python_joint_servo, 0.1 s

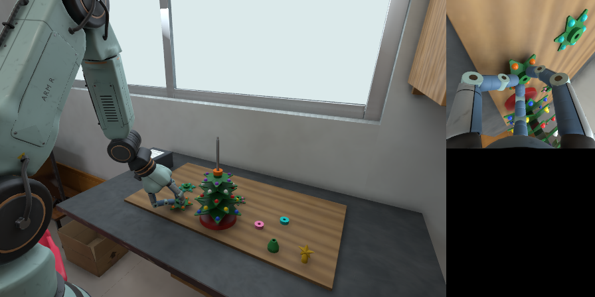R joints -27 23 137 -105 28 150, 394 98 38, 47 -21 -86, 79 -33 52, 18, tips 0 -12 132, 18 8 147, -17 9 147. Torso joints 278. Base. Camera -35 -435 482, 73 58 -36, 62 -78 0
arm.servo_j([-0.465, 0.394, 2.386, -1.831, 0.484, 2.625])
arm.gripper.move(0.018)
arm.move_thumb(0.000, -0.012, 0.132)
arm.move_index(0.018, 0.008, 0.147)
arm.move_middle(-0.017, 0.009, 0.147)
torso.move(0.278)
base.move(0.000, 0.000, 0.000)

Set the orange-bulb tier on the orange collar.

arm.servo_j([-0.462, 0.296, 2.394, -1.678, 0.461, 2.431])
arm.gripper.move(0.004)
arm.move_index(0.013, 0.007, 0.146)
arm.move_middle(-0.012, 0.008, 0.146)
